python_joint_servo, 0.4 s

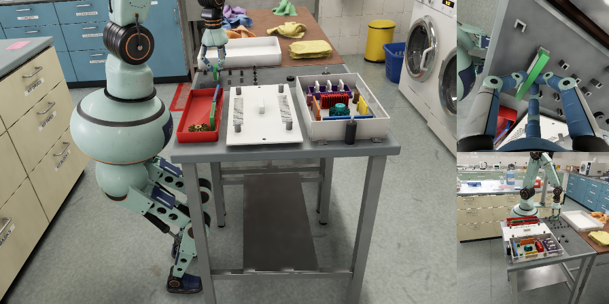R joints -40 5 138 -13 31 54, 214 198 44, -1 0 -100, 100 -7 -1, 9, tips 0 -18 147, 9 6 144, -5 5 146. Torso joints 202. Base. Camera 276 -1119 513, -3 84 -54, 100 -1 -7
arm.servo_j([-0.700, 0.079, 2.406, -0.220, 0.538, 0.948])
arm.gripper.move(0.009)
arm.move_thumb(0.000, -0.018, 0.147)
arm.move_index(0.009, 0.006, 0.144)
arm.move_middle(-0.005, 0.005, 0.146)
torso.move(0.202)
base.move(0.000, 0.000, 0.000)

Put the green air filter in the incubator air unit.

arm.servo_j([-0.705, 0.045, 2.397, -0.206, 0.580, 0.937])
arm.gripper.move(0.004)
arm.move_thumb(0.000, 0.002, 0.137)
arm.move_index(-0.010, -0.005, 0.131)
arm.move_middle(0.015, -0.010, 0.129)
